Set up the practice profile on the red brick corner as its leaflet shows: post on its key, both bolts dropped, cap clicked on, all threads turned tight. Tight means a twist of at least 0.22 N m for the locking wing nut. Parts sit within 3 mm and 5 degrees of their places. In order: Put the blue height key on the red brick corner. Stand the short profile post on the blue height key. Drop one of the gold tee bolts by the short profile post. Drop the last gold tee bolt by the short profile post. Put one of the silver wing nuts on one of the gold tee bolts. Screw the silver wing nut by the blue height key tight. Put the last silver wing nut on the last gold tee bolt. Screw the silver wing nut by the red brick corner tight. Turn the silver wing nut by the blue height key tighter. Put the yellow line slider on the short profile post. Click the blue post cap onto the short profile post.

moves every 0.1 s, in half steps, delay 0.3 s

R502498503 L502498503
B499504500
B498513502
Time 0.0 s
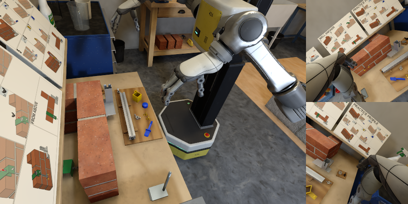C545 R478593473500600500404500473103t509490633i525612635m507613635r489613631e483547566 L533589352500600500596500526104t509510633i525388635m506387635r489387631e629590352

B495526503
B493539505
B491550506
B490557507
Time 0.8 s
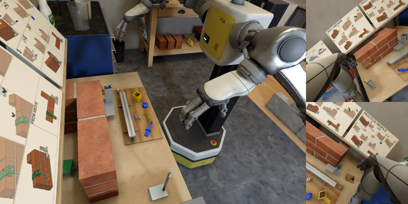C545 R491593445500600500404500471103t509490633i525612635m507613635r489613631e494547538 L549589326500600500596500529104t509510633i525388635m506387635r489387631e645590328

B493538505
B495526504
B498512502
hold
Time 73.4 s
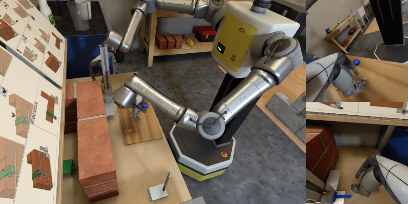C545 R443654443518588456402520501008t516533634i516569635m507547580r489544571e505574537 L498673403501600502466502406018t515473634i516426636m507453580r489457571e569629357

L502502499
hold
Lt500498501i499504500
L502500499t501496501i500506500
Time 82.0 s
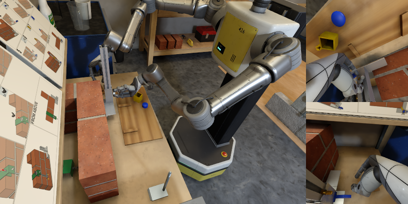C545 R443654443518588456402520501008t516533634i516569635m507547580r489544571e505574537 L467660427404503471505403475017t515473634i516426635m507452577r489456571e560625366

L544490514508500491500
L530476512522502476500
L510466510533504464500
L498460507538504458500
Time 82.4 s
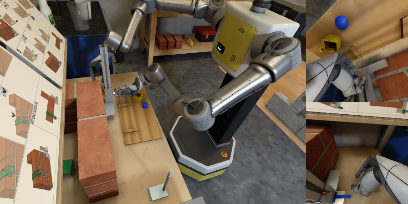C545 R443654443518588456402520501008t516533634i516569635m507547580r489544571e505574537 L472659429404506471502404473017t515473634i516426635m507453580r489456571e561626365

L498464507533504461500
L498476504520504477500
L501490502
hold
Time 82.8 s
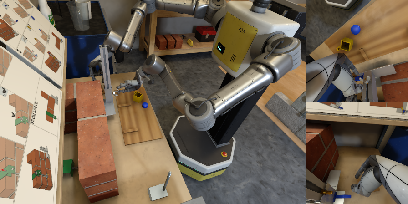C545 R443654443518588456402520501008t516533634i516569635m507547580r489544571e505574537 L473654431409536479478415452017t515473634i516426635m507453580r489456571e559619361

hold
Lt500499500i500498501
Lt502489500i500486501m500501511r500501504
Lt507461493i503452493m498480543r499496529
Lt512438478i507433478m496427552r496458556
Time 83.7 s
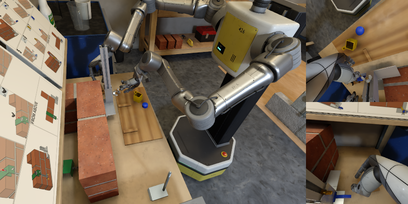C545 R443654443518588456402520501008t516533634i516569635m507547580r489544571e505574537 L473653431410540481474418449022t524423623i521365623m503405636r487433622e559618360

Lt499505502i494518516m499515511r500500501
Lt497518499i490552531m499563524r502535520
Lt495537489i491582526m501603496r505587510
Lt494546481i496574510m503591458r508600465
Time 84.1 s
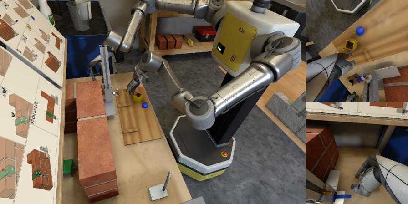C545 R443654443518588456402520501008t516533634i516569635m507547580r489544571e505574537 L473653431410540481474418449038t529401606i527351612m505340616r481348610e559618360

Li500548498m501546447r506564445
Lt498515491i502523496m501511469r503519460
Lt499505498i501507498
Lt500503499r500500494
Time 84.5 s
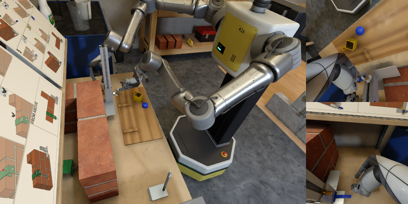C545 R443654443518588456402520501008t516533634i516569635m507547580r489544571e505574537 L473653431410540481474418449000t523446589i518439637m506452590r489455587e559618360

L498498497i500501500
L488498494501498502500t500500499
L479498489
L474498490
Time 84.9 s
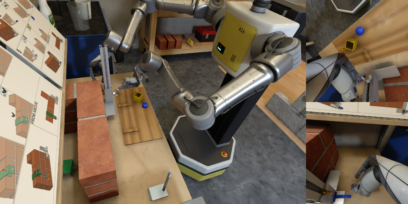C545 R443654443518588456402520501008t516533634i516569635m507547580r489544571e505574537 L473653431410540481474418449000t522453587i519449634m506453581r489457572e559618360

L475504494
L485518510
L494532512
L502540503
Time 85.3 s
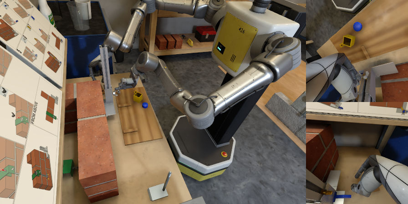C545 R443654443518588456402520501008t516533634i516569635m507547580r489544571e505574537 L468653430410539480475418449000t523452587i519448635m506453581r489457571e558617361

L507540487i500501500
L512532470
L514516459i499497501
L515496455
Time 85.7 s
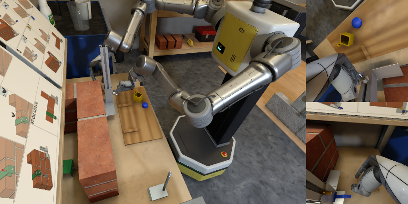C545 R443654443518588456402520501008t516533634i516569635m507547580r489544571e505574537 L467661430410539480475418449000t523452587i519451634m506453581r489457571e558620363

L512478460
L509462473
L503454490
L497454510i501504499
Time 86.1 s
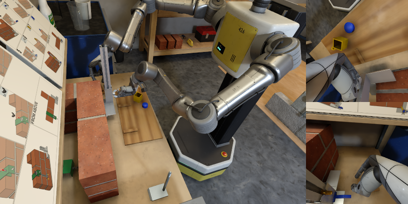C545 R443654443518588456402520501008t516533634i516569635m507547580r489544571e505574537 L469662423410539480475418449000t523452587i518445635m506453581r489457571e562620357

L494464528i501505499
L491480540i501505498
L490498543i500504499
L491520537i500503499
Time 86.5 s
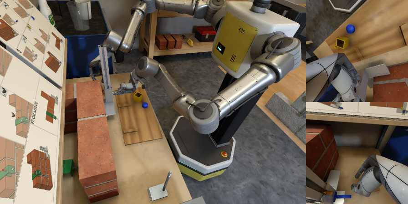C545 R443654443518588456402520501008t516533634i516569635m507547580r489544571e505574537 L468654424410539480475418449000t523452587i519446635m506453581r489457571e560616356

L494534522
L501542504i500499501
L506542485
L511534469i499495502
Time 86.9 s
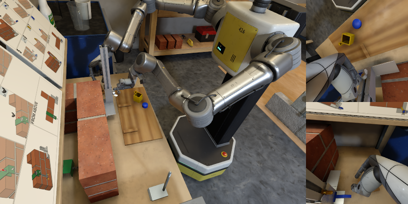C545 R443654443518588456402520501008t516533634i516569635m507547580r489544571e505574537 L466656431410539480475418449000t523452587i520456632m506453581r489457571e557617363

L515516458
L516496452i499497501
L514478459i499498501
L509462473
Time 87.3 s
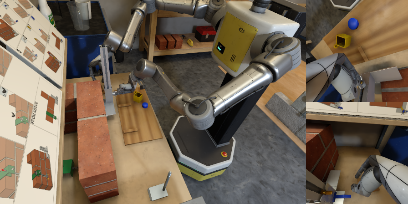C545 R443654443518588456402520501008t516533634i516569635m507547580r489544571e505574537 L467663427410539480475418449000t523452587i519449634m506453581r489457571e560620360

L503454490
L497456510
L494466528i500502499
L490482539i500502499
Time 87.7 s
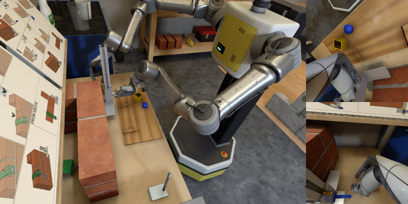C545 R443654443518588456402520501008t516533634i516569635m507547580r489544571e505574537 L469657422410539480475418449000t523452587i518446635m506453581r489457571e561617355

L489502541
L493520536i499499501
L496534524e499524531
L501542504i499497501
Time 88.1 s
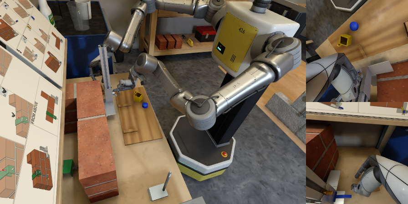C545 R443654443518588456402520501008t516533634i516569635m507547580r489544571e505574537 L467653428410539480475418449000t522453587i519451633m506453581r489457571e557615360

L506542485i498492503
L513532467i498493503
L512524460i499494502
L509524470
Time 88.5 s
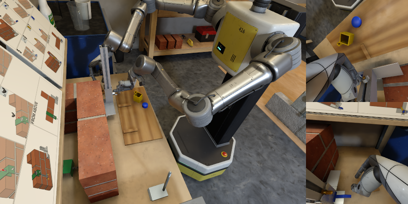C545 R443654443518588456402520501008t516533634i516569635m507547580r489544571e505574537 L466661431410539480475418449000t523452587i519451633m506453581r489457571e558619363

L509514473
L514480459
L514448456i500501500
L505430491
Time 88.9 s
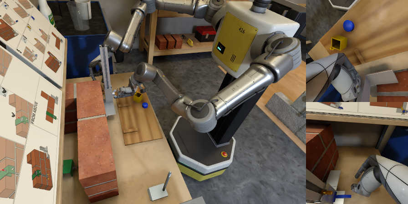C545 R443654443518588456402520501008t516533634i516569635m507547580r489544571e505574537 L468666424410539480475418449000t523452586i518447635m506453581r489457571e562622359

L492436529
L485462552
R501498502 L485492552
L492518542
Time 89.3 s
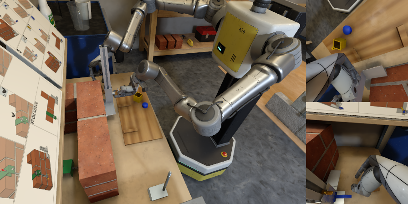C545 R443654443518588456402520501008t516533634i516569635m507547580r489544571e505574537 L469654422410539481475418449000t523452586i519448635m506453581r489457571e560616355

L495530526i500499500
L501540507i500499500
L507542489i499497501
L512534470i499495502
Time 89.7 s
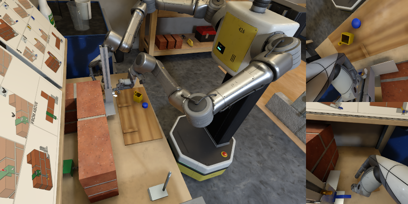C545 R443654443518588456402520501008t516533634i516569635m507547580r489544571e505574537 L466656430410539480475418449000t523452586i519453633m506453581r489457571e557616363

L512526460i499496502
L510526467
L509516470i500499500
L514482456i500499500
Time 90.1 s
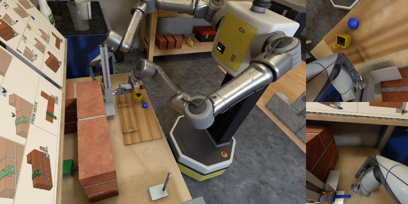C545 R443654443518588456402520501008t516533634i516569635m507547580r489544571e505574537 L467663427410539480475418449000t523452586i519448634m506453581r489457571e560620360

L515448458i500499500
L505430491e489470486
L492436529e472474522
L485462552i500498501e466484544
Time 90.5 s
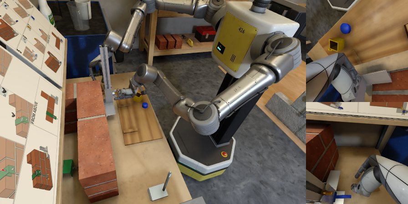C545 R443654443518588456402520501008t516533634i516569635m507547580r489544571e505574537 L469663420410539480475418449000t523452587i519450634m506453581r489457571e562620356

L485492552e473498549
L490518543
L495530526i499497501
L501540507i499496501
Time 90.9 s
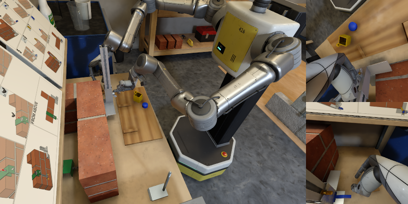C545 R443654443518588456402520501008t516533634i516569635m507547580r489544571e505574537 L466654427410540480475418449000t523452587i519451634m506453581r489457571e557615360

L507542489
L512534470
L513526462
L510526467i499495502
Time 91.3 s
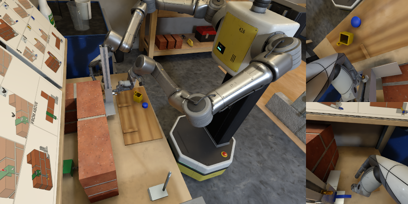C545 R443654443518588456402520501008t516533634i516569635m507547580r489544571e505574537 L466660430410539480475418449000t522453587i519451633m506453581r489457571e558619363

L509516470i499495502
L515482455i499495501
L515448458i499500500
L505430491i500502499
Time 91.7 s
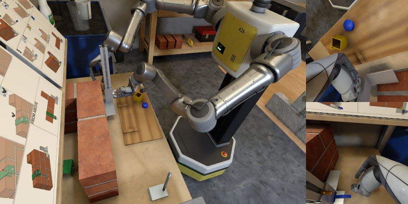C545 R443654443518588456402520501008t516533634i516569635m507547580r489544571e505574537 L467666425410540480475418449000t523452587i519448635m506453581r489457571e560621360

L492436529i501503499
L487462551
L485492552i500502499
L490518543
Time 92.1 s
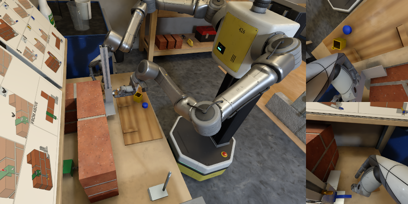C545 R443654443518588456402520501008t516533634i516569635m507547580r489544571e505574537 L469654422410539481475418449000t523452587i519448634m506453581r489457571e560615355

L495532526i499498501
L501542507i499497502
L506542488i499497502
L512532470i499495502
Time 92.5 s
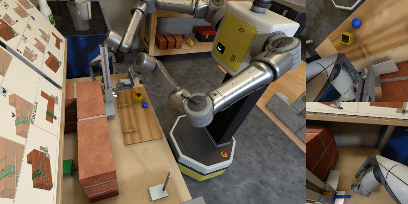C545 R443654443518588456402520501008t516533634i516569635m507547580r489544571e505574537 L466656430410539480475418449000t523452587i520454632m506453581r489457571e556616362

L513522462i499494502
L509510470i499495502
hold
hold
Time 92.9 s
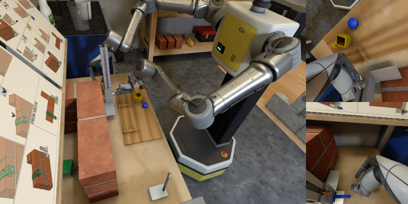C545 R443654443518588456402520501008t516533634i516569635m507547580r489544571e505574537 L467663427410539480475418449000t523452587i518447635m506453581r489457571e559619360

Li500499500
L503498498i500501500
L502498499
L505496506i500503499
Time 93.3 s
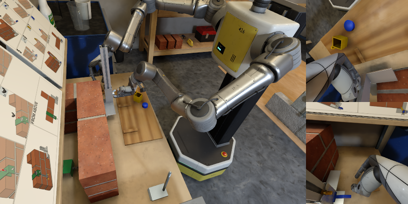C545 R443654443518588456402520501008t516533634i516569635m507547580r489544571e505574537 L467664426410539480475418449000t523452587i518444636m506453581r489457571e560619359

L512492519i500502499
L523490526i500503499
L532486518i501504499
L535486509i500503499
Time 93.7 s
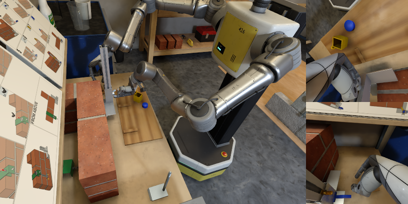C545 R443654443518588456402520501008t516533634i516569635m507547580r489544571e505574537 L468663427410539480475418449000t523452587i518446635m506453581r489457571e560619360

hold
hold
hold
Li500501500
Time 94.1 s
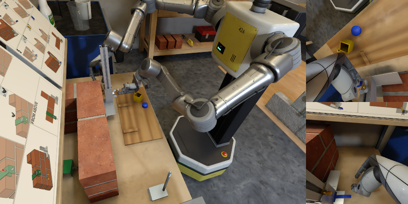C545 R443654443518588456402520501008t516533634i516569635m507547580r489544571e505574537 L473661430410539480475418449000t523452587i519449634m506453581r489457571e560620359

R514504502507494505500t499496500i500503500 L506492485494496492500
R544516511520476515500t499494500i500506500 L514476453479488476500i500499500
R570530519533460525500 L519460424466480463500i500499500e462434504
R584538523538454529500 L522452412460476455500e460430511
